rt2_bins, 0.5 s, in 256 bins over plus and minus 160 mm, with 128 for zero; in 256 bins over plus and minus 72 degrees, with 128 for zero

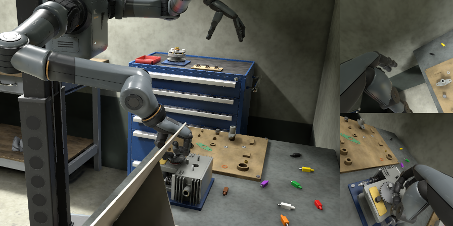R 473 -509 89, 3 4 -100, 94 33 4, 0, tips 18 35 107, 25 57 109, 6 44 68, -13 40 61. L 607 -12 363, 0 0 -100, -100 0 0, 96, tips 17 13 122, 29 -106 123, 6 -107 125, -18 -107 121. Base. Camera 523 -1417 522, -7 95 -32, 99 9 4

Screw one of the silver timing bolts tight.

0 127 128 128 128 128 48 254 128 130 127 128 125 126 128 128 126 128 129 126 128 128 128 128 128 128 0 128 128 128 128 128 128 128 128 128 128 128 128 128 128 128
